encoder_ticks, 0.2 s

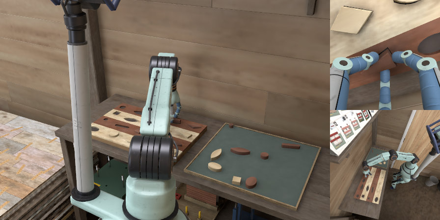R joints -27 60 51 -4 63 -8, 589 307 51, 0 0 -100, 81 59 0, 26, tips 0 -20 147, 19 11 147, -18 11 147. Torso joints 286. Base. Camera -691 -475 904, 74 47 -48, 52 -85 -3
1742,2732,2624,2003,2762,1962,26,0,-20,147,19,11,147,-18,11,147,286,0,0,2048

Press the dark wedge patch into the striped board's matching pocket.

1742,2739,2623,2003,2757,1963,11,0,-17,145,15,9,145,-14,8,145,286,0,0,2048
